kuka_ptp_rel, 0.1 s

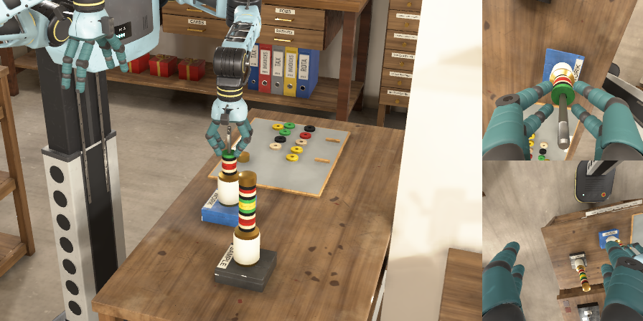R joints 171 81 -138 115 -67 115 124, 343 -379 452, 0 0 -100, 0 100 0, 112, tips 19 -66 131, 19 66 131, -19 66 131, -19 -66 131. L joints 84 -2 -94 68 86 -84 94, 471 -80 190, -1 0 -100, -92 -40 1, 26, tips 19 22 131, 19 -21 130, -19 -21 131, -19 21 131. Torso joints 871. Base. Camera 1265 -1345 953, -45 76 -47, 85 52 1

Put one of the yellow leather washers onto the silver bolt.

L: PTP_REL {A1 0.82, A2 0.95, A3 0.72, A4 1.59, A5 0.40, A6 -0.95, A7 0.54}
L: GRIP(32.3)
L: SET_thumb({thumb_x 0.2, thumb_y -1.3, thumb_z 0.2})
